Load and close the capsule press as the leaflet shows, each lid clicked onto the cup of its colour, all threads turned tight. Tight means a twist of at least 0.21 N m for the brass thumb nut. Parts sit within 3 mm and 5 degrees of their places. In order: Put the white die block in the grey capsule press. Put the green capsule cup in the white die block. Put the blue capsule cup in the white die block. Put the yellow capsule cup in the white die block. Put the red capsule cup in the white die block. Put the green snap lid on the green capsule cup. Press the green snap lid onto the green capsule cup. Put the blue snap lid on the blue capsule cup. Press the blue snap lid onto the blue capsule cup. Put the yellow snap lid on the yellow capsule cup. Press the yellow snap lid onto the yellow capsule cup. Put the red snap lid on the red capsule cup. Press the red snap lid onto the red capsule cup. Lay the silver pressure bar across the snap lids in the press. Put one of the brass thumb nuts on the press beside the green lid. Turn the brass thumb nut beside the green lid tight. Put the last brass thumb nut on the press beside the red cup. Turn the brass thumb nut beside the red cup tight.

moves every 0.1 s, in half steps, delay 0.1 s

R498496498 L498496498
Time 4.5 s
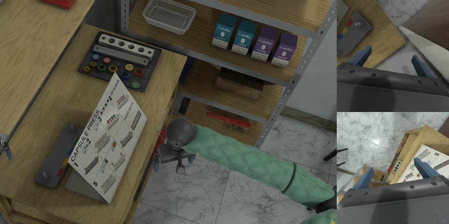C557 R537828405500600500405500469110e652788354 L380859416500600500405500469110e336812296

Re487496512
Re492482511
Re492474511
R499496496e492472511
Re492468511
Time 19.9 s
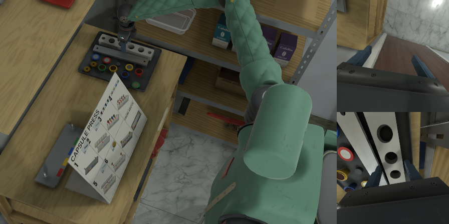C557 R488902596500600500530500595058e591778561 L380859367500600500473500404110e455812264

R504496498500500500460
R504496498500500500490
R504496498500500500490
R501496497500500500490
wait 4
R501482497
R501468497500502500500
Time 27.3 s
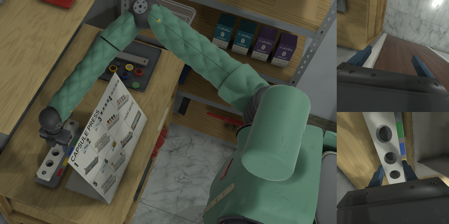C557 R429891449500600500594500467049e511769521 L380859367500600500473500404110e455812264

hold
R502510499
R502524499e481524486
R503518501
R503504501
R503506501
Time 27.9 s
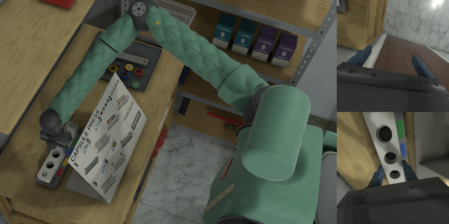C557 R429895449500600500595499467049e510771520 L379859367500600500473500404110e455812264

R504512500
R503510501
R502506499501500502511
R502502499
hold
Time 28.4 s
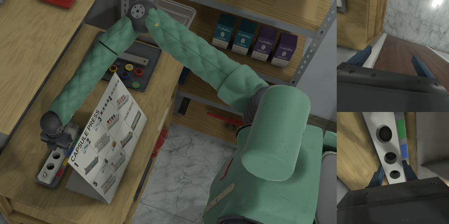C557 R429898449500600500594500467060e509772520 L380859367500600500473500404110e455812264

R503498501
hold
hold
R503478503500486500500
R506460509500470500500
R512458534500464500500
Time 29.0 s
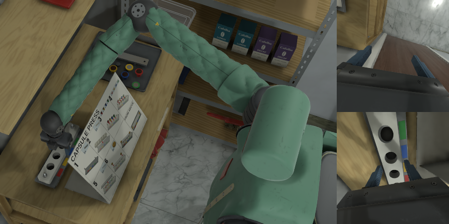C557 R430893450500600500598500481060e510770521 L379859367500600500473500404110e455812264

R522470560500464500500
R527482582500464500500e539498536
R528492590500464500487e540498535
R532498593500466500500
R532498595500466500500
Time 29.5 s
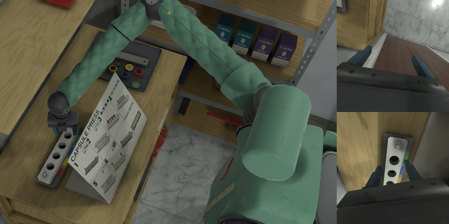C557 R436891471500600500599500512052e524767533 L380859367500600500473500404110e455812264

R530496594500464500500
R529498592500464500500e555534538
R531498593502466499500e559538539
R531498593502466499500e549526530
R530496594500464500500e543512526
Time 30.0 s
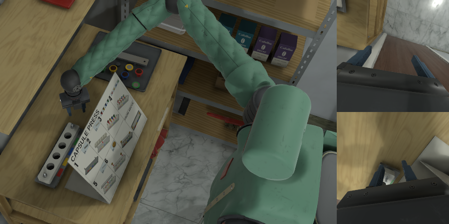C557 R444891500500600500588500547047e543771546 L380859367500600500473500404110e455812264

R530498589500464500500e539510521
R531498591500464500500e538510519
R529496592500466500500e535510518
R529496587500466500500e529510514
R530496589502466499500e528510510
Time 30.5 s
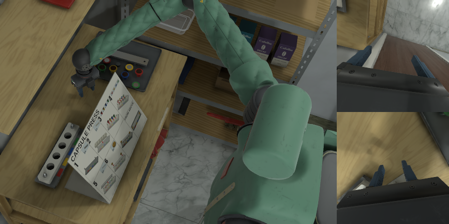C557 R451891523500600499570500571047e558772553 L380859367500600500473500404110e455812264

R528494590503464501500e526510511
R529494592501464502500e525510509
R530496589500466500500e520510507
R530496589500464500500e515512505
R525496578500464500500
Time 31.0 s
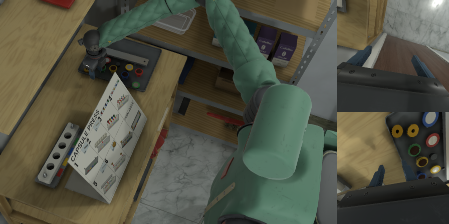C557 R459891548500600499542501591047e570772557 L380859367500600500473500404110e455812264

R521494563502466499500
R516496545503466501500
R512496530501466502500
R506496515500480500500
R503496503
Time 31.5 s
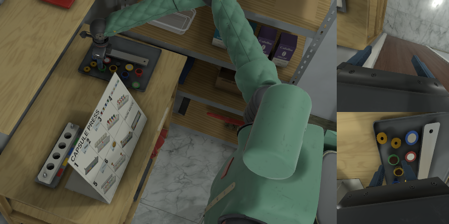C557 R462891561500600499515501599047e575774558 L380859367500600500473500404110e455812264

hold
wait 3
R501494497
R500494496
hold
hold
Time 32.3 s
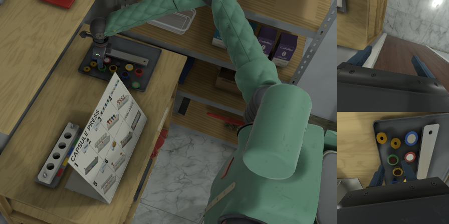C557 R462891560500600500515500599047e575774558 L380859367500600500473500404110e455812264

hold
R503520497
R501542497500498500500
R501540497
R502524499e466514490
R502512499
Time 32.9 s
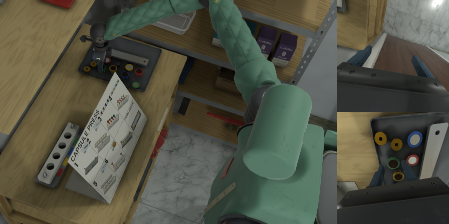C557 R462899560500600499514501599047e572777557 L380859367500600500473500404110e455812264

R501506497
hold
hold
R504496498502500499497
R504496498500500500496
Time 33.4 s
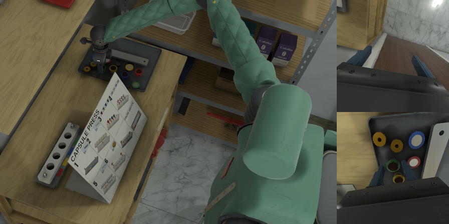C557 R462901560500600500514500599047e571777557 L380859367500600500473500404110e455812264

R501496497
R501496497500500500497
hold
R501496497502500499497
hold
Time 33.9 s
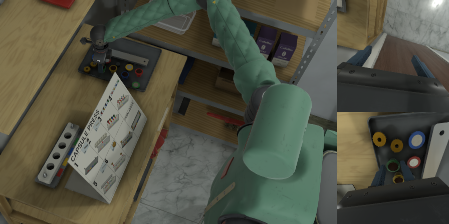C557 R462901560500600500514500599037e570777557 L380859367500600500473500404110e455812264

R502494499500500500497
R504494498
hold
hold
hold
R501488497
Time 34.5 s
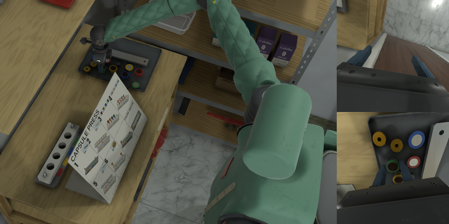C557 R462900560500600500514500599036e571777557 L380859367500600500473500404110e455812264

R501478497500498500500
R500468496500486500500
R499462487501472502500
R494458470501466502500
R487460453500464500500
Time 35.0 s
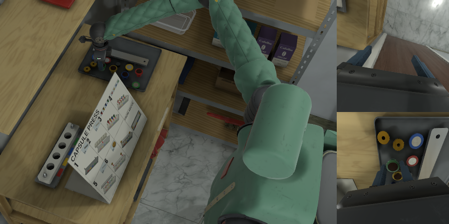C557 R462893557500600500496500600036e573774558 L380859367500600500473500404110e455812264

R483466442499464498500e464490491
R482472436500464500500e459490489
R482476436500466500500
R484476433500464500500
R484480433500464500500
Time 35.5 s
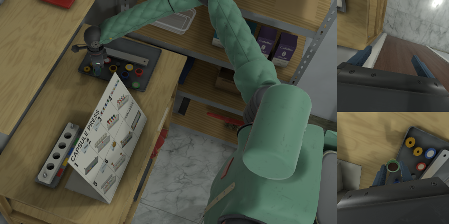C557 R457887542500600500466500594036e569771557 L380859367500600500474500404110e455812264

R484480433500466500500
R484480433500466500500
R482482436500466500500e452494483
R484484433500466500500
R481484432500464500500
